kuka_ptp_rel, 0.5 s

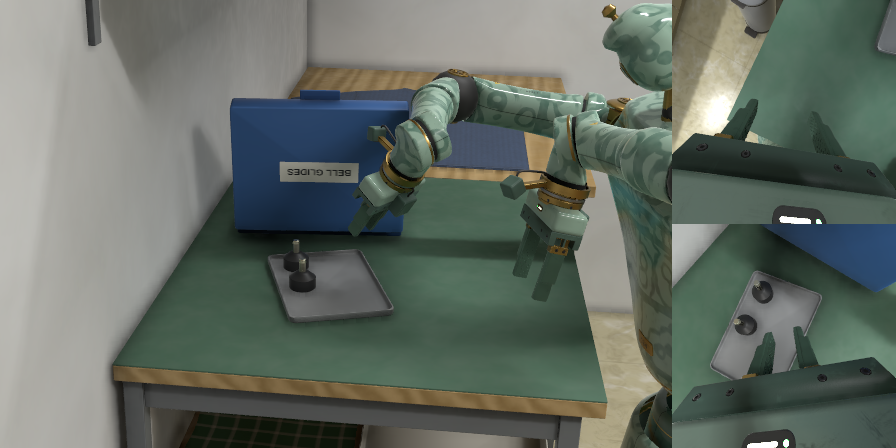R joints 120 16 -93 91 123 -139 -8, 627 -120 108, 37 -43 -82, -75 -66 1, 27. L joints 152 46 -107 139 133 -95 120, 426 170 133, 25 2 -97, 7 -100 0, 70. Torso joints 131. Base. Camera 853 1474 747, -10 -92 -37, -99 11 2

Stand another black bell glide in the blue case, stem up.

R: PTP_REL {A1 -7.14, A2 -12.74, A3 9.52, A4 -32.25, A5 -22.14, A6 9.19, A7 -27.55}
